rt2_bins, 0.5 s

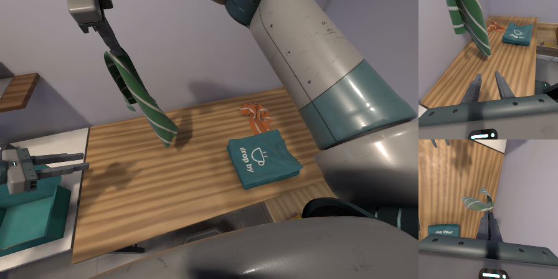R 655 117 1410, 38 0 -92, 92 5 38, 2. L 493 341 1138, 36 -67 -65, -88 -47 0, 41. Base. Head -15 55. Camera 125 -14 1647, 55 -15 -82, -26 -97 0

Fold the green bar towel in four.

0 129 127 128 128 128 128 252 129 127 128 128 128 128 174 128 128 128 128 128
